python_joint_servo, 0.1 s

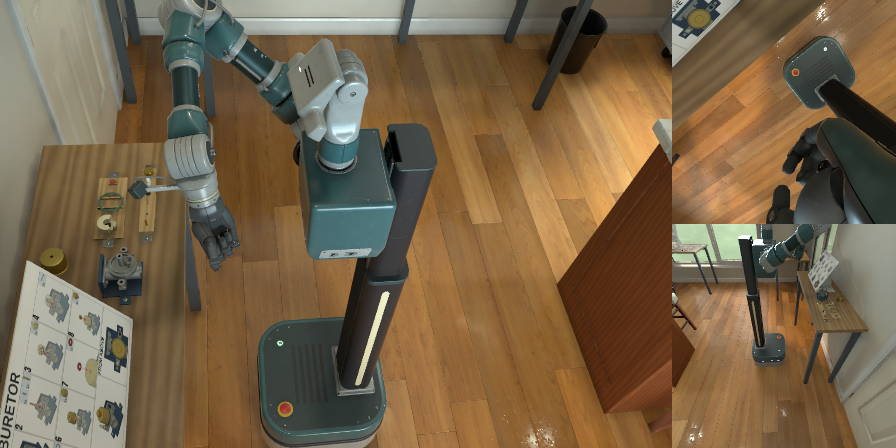R joints 130 21 -101 121 -41 51 -16, 282 170 1161, -26 86 -43, -1 -45 -89, 5, tips 17 33 106, 18 61 108, 6 43 74, -10 40 66, -21 39 60. Torso joints 702. Base. Camera 240 807 2193, -15 -57 -81, -99 12 9
arm.servo_j([2.264, 0.360, -1.761, 2.110, -0.711, 0.892, -0.279])
arm.gripper.move(0.005)
arm.move_thumb(0.017, 0.033, 0.106)
arm.move_index(0.018, 0.061, 0.108)
arm.move_middle(0.006, 0.043, 0.074)
arm.move_ring(-0.010, 0.040, 0.066)
arm.move_little(-0.021, 0.039, 0.060)
torso.move(0.702)
base.move(0.000, 0.000, 0.000)

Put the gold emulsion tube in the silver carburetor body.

arm.servo_j([2.210, 0.523, -1.774, 2.131, -0.466, 0.753, -0.046])
arm.move_thumb(0.017, 0.032, 0.106)
arm.move_index(0.017, 0.061, 0.108)
